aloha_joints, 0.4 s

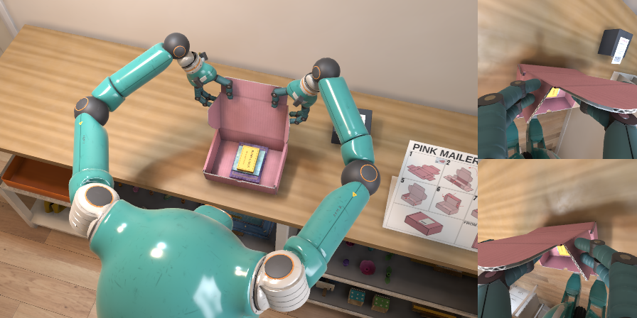R joints 92 39 -51 64 100 -87 136, 586 -46 237, -2 47 -88, -5 -88 -46, 47, tips 0 -29 144, 12 31 146, -12 39 146. L joints 79 55 -41 83 96 -86 150, 564 146 235, 10 -47 -88, 26 -84 48, 45, tips 0 28 144, 12 -30 146, -12 -39 146. Torso joints 468. Base. Camera -322 -329 1459, 48 23 -84, 38 -92 -4
[1.380, 0.952, -0.717, 1.456, 1.679, -1.506, 2.617, 0.36, 0.000, 0.028, 0.144, 0.012, -0.030, 0.146, -0.012, -0.039, 0.146, 1.602, 0.685, -0.896, 1.117, 1.737, -1.524, 2.378, 0.37, 0.000, -0.029, 0.144, 0.012, 0.031, 0.146, -0.012, 0.039, 0.146, 0.468, 0.000, 0.000, 0.000]

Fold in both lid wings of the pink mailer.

[1.095, 1.165, -0.496, 1.575, 1.892, -1.232, 2.263, 0.41, 0.000, 0.035, 0.145, 0.012, -0.034, 0.146, -0.012, -0.033, 0.146, 1.732, 0.664, -0.900, 1.082, 1.691, -1.660, 1.911, 0.42, 0.000, -0.036, 0.146, 0.012, 0.035, 0.146, -0.012, 0.033, 0.146, 0.469, 0.000, 0.000, 0.000]
